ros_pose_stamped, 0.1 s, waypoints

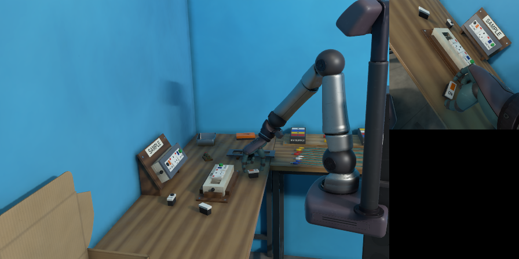R 414 -51 839, 0 0 -100, 80 61 0, 37, tips 15 11 124, 15 83 125, 6 43 74, -10 40 66, -21 40 59. Base. Camera -152 1365 1465, 49 -83 -28, -87 -49 -7
pose: {position: {x: 0.4138, y: -0.0514, z: 0.8390}, orientation: {x: -0.444, y: -0.896, z: -0.001, w: 0.002}}
gripper: {position: 0.0375}
thumb: {thumb_x: 0.0148, thumb_y: 0.0106, thumb_z: 0.1242}
index: {index_x: 0.0152, index_y: 0.0830, index_z: 0.1253}
middle: {middle_x: 0.0064, middle_y: 0.0433, middle_z: 0.0738}
ring: {ring_x: -0.0098, ring_y: 0.0404, ring_z: 0.0658}
little: {little_x: -0.0212, little_y: 0.0396, little_z: 0.0591}
base: {forward: 0.0000, left: 0.0000, turn_left: 0.000}

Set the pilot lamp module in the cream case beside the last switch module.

pose: {position: {x: 0.4137, y: -0.0517, z: 0.8336}, orientation: {x: -0.445, y: -0.895, z: -0.003, w: 0.000}}
gripper: {position: 0.0105}
thumb: {thumb_x: 0.0148, thumb_y: 0.0236, thumb_z: 0.1242}
index: {index_x: 0.0152, index_y: 0.0710, index_z: 0.1253}
middle: {middle_x: 0.0065, middle_y: 0.0439, middle_z: 0.0732}
little: {little_x: -0.0220, little_y: 0.0400, little_z: 0.0579}
base: {forward: 0.0001, left: 0.0000, turn_left: -0.001}
